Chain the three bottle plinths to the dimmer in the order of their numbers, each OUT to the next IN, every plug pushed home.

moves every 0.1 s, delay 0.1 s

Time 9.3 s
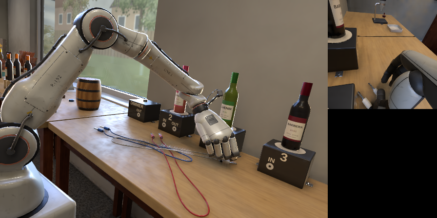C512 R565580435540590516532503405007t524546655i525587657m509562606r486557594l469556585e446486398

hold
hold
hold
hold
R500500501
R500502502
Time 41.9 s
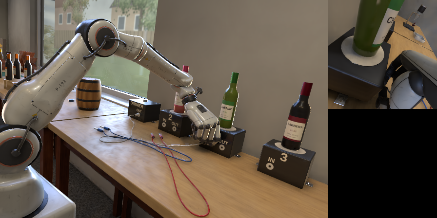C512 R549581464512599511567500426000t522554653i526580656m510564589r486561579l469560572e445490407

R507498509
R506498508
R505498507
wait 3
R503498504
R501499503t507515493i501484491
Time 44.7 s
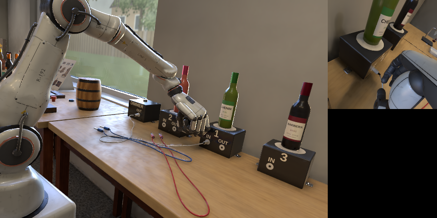C512 R532573465507598516591501459006t524547654i525587657m509561605r486557593l469556584e428477392

R483497510501482501500
R484498510501482501500t500499500i500500499
R484499510501482501500
R483500510502482501500
R483502511502482501500
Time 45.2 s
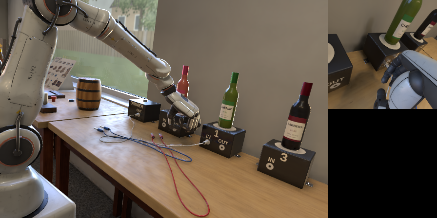C512 R522572470500598518600501492006t524547654i525587656m509561605r486557594l469556584e421475386

R483502510501482501500
R484503511501482501500
R484503511501482501500
R483503511501481502500
R483503511502481502500
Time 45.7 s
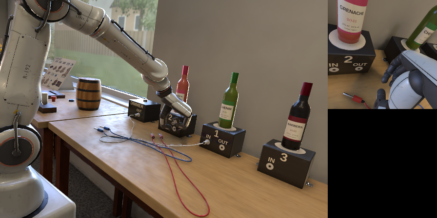C512 R513574476493598518597502526007t524546654i525587656m509562605r486557594l469556584e419474382

R484504511502482501500
R484505511501483501500
R486507510501485502500
R488510508501487502500
R492512505501491501500
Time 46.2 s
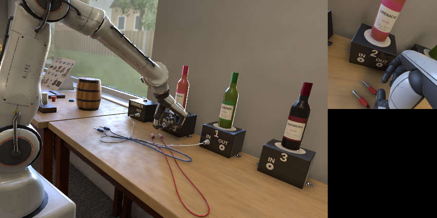C512 R504577482487598515583503555007t524546654i525587656m509562605r486557594l469556584e419474383

R495512503501495501500
R497511501
R499508500501499501500
hold
R500500499
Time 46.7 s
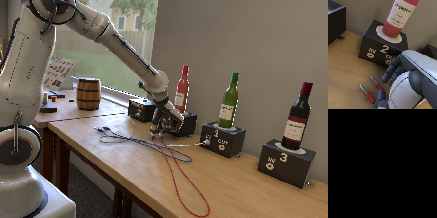C512 R501583483484598514577504563007t524546654i525587656m509562605r486557594l469556584e422475385

hold
hold
hold
R501500499
R502501498500499500500
R503502497
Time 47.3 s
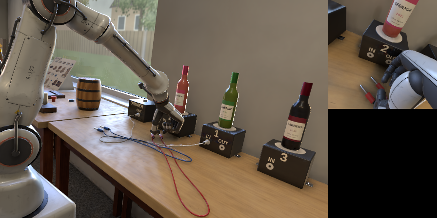C512 R501583483484598514577504563007t524546654i525587656m509562605r486557594l469556584e422475385

R503503497500498500500
R501504498
R500505499
R499505499
R500505499
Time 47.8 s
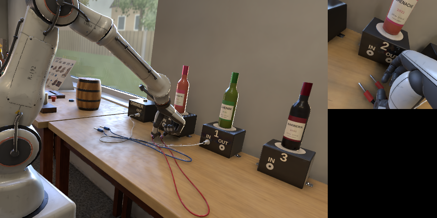C512 R502586482484598513576504565007t524546654i525587656m509562605r486557594l469556584e423475386

R500504499
R500504500
R499504500
R499505500
R500505499
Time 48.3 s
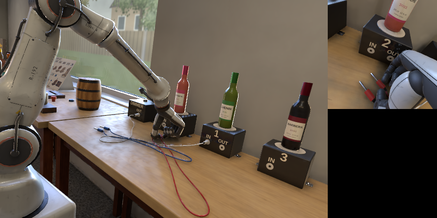C512 R503588483484598514576504565007t524546654i525587656m509562605r486557594l469556584e424475387

R499499499i500500501
hold
hold
hold
Ri499500501
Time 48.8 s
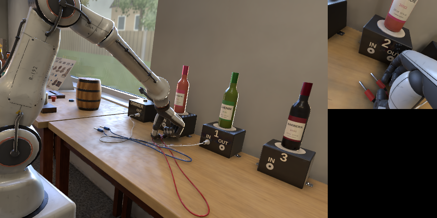C512 R502588483484598514576504565007t524546654i525587657m509562605r486557594l469556584e424475386

hold
Rt500503500i500498500
Rt500505500i500495500
hold
Rt500503500i500495500
Rt501502498i501496498r500500499
Rt502511494i502489493m500500496r500501496l501500497
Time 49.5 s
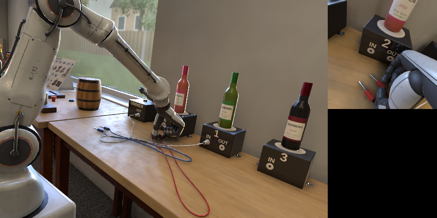C512 R503588483484598514576504565001t524550655i525583657m509561605r486557594l469556584e424475386

Rt503519490i504482489r500500496l501501496
Rt503519490i504482489m500500495r500500496
Rt502520491i503482490m500500495r500500496l501501496
Ri503481490r500500496
Rm500500496r500501496l500501497
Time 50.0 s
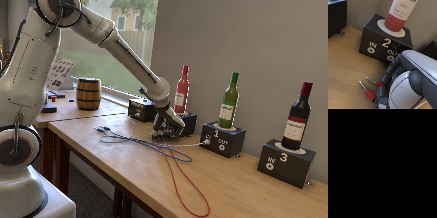C512 R502588483484598513576504565000t525554653i528580655m509562598r486557587l470557579e424475387

Rt503519490m500500496r499501496l500501497
hold
R500499499m500500496r500501496l500501497
R500497499
R500493499t504520489m500501497r500502497l500501497
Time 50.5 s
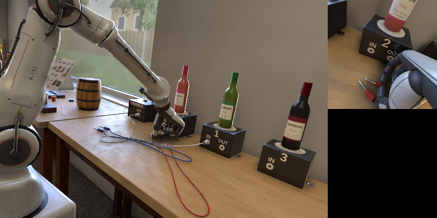C512 R502588482484598513576504565000t524554653i529580656m509562592r486558582l469559574e424475386

R501487498501502500500
R502482495501503500500m500502498r499502499
R505479491500506500500
R509479486499510500500
R512481481499514500500
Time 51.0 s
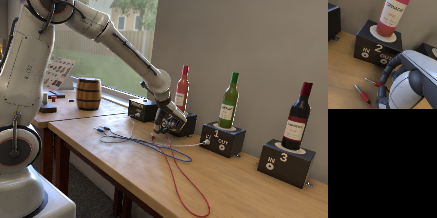C512 R504580480485598515580503559000t524554653i529580656m509564589r486560580l469560572e421474383

R514484478499517500500
R515486477499518500500
R515489477499518500500
R516492476499518500500
R516495476499518500500
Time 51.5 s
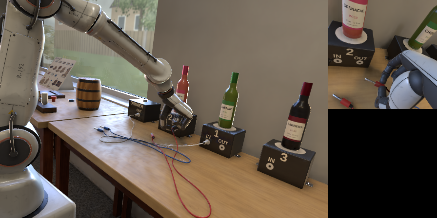C512 R513572469489598519595504531000t524554653i529580656m509564589r486561580l469560572e416473379

R516496476499518500500
R515498476499518500500t505520489
R516498477499518500500
R516500477499518500500
R515501477499519500500
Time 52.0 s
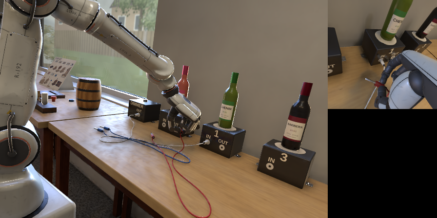C512 R522571457495597522600505498000t525554653i529580656m509564589r486561580l469560572e415473377

R515502477499519500500
R515502477499518500500
R515503476499518500500
R515504477499518500500
R515506478499518501500
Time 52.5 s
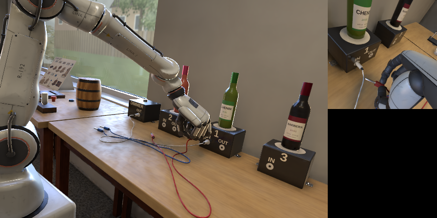C512 R531572445503597523593506465000t525554653i529580656m509564589r486561580l469560572e418473379

R515508478499518501500
R515509478499518500500
R514511480500517500500
R514512484500514500500t506520489
R512512490499510500500
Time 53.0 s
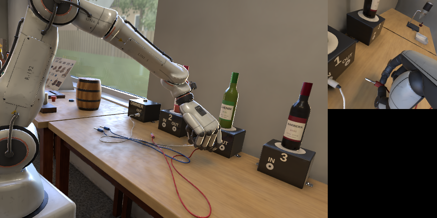C512 R541576434508597522577507437000t525554653i529580656m509564589r486561580l469560572e425475383

R510510496499507500500
R506508500499504500500
R503505501
hold
hold
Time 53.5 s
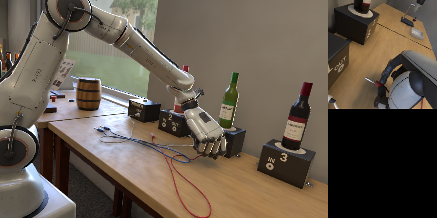C512 R545581433510598520571507430000t526553653i529580656m509564589r486561580l469560572e432477387

hold
R502500503
R506499508
R512499514499500501500
R517498518
R518499520499499501500
